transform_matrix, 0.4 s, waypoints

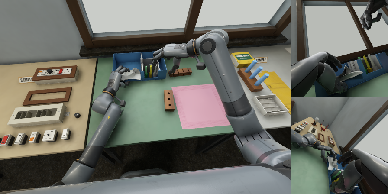R 556 -128 951, 15 25 -96, 46 84 29, 64, tips 17 6 124, 27 87 125, 6 87 125, -13 40 67. L 629 46 827, 65 -52 -55, -65 0 -76, 45, tips 17 -16 124, 26 -78 124, 6 -78 124, -13 -40 67. Base. Camera 121 -7 1363, 56 -5 -83, -9 -100 0
right matrix: -0.877 0.458 0.146 0.556 0.480 0.840 0.254 -0.128 -0.006 0.293 -0.956 0.951; gripper: 0.064; thumb: 0.017 0.006 0.124; index: 0.027 0.087 0.125; middle: 0.006 0.087 0.125; ring: -0.013 0.040 0.067
left matrix: -0.396 -0.649 0.650 0.629 -0.853 -0.003 -0.522 0.046 0.340 -0.761 -0.552 0.827; gripper: 0.045; thumb: 0.017 -0.016 0.124; index: 0.026 -0.078 0.124; middle: 0.006 -0.078 0.124; ring: -0.013 -0.040 0.067
base: 0.000 0.000 0.000

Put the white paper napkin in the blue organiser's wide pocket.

left matrix: -0.396 -0.649 0.649 0.635 -0.853 -0.002 -0.522 0.045 0.340 -0.760 -0.553 0.830
